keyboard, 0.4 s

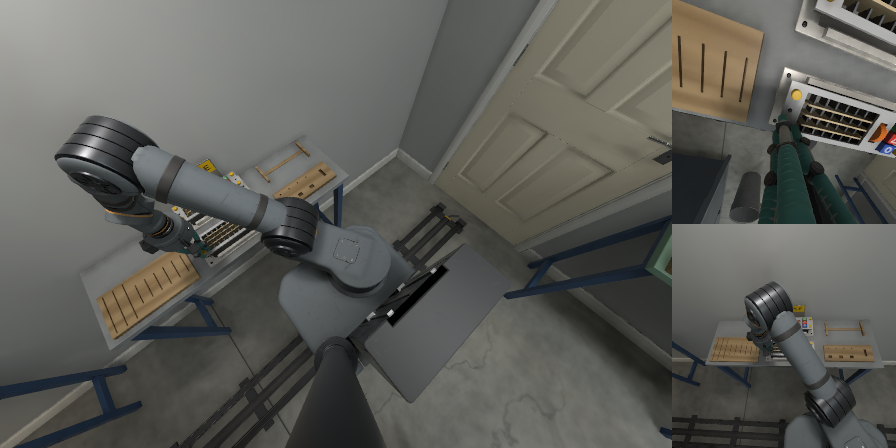R -461 738 240, 0 100 -1, -19 1 98, 16. Base. Camera 800, 0 91 42, 100 0 0

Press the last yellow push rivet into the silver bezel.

> r5 z12
